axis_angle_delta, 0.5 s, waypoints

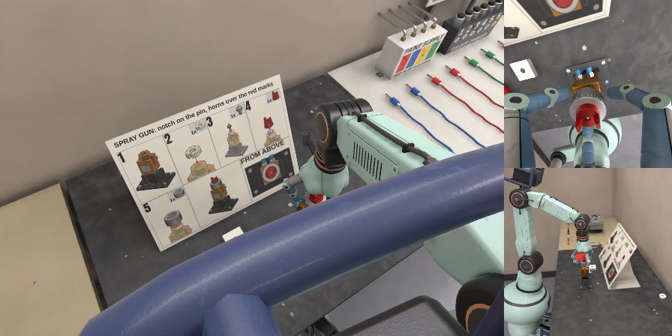R 273 -105 142, 0 0 -100, -77 -64 0, 62, tips 0 -39 140, 34 20 141, -34 19 141. Camera 89 232 772, 44 -37 -82, -61 -79 2

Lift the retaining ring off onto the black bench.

position: 0.0 0.0 0.0; rotation: 0.00 0.00 -1.00 15.2; gripper: 6.0; thumb: 0.0 0.1 0.0; index: -0.2 -0.2 -0.3; middle: 0.2 -0.1 -0.3
